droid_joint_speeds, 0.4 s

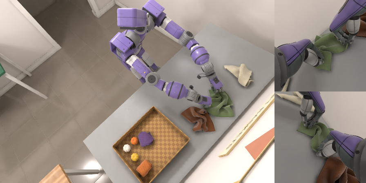R joints 98 11 -59 32 72 -47 -24, 738 -98 18, 5 3 -100, 83 55 6, 0, tips 15 36 126, 21 52 126, 3 51 126, -13 47 122. L joints 98 6 -63 43 40 -50 25, 742 24 38, 10 -1 -100, -97 22 -10, 1, tips 15 -39 124, 22 -56 126, 4 -54 125, -13 -55 121. Torso joints 385. Base. Camera 818 -632 1311, -40 22 -89, 76 62 -19

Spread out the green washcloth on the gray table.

[0.00, 0.00, 0.00, 0.00, 0.00, 0.00, 0.00, 1.00, 0.000, 0.000, 0.000, 0.000, 0.000, 0.000, 0.000, 0.000, 0.000, 0.000, 0.000, 0.000, -0.09, 0.11, -0.01, 0.28, -0.10, 0.03, 0.12, 0.88, 0.000, 0.012, 0.000, -0.002, -0.012, -0.001, -0.001, -0.014, 0.001, 0.000, -0.014, 0.000, 0.000, 0.000, 0.000, 0.000]
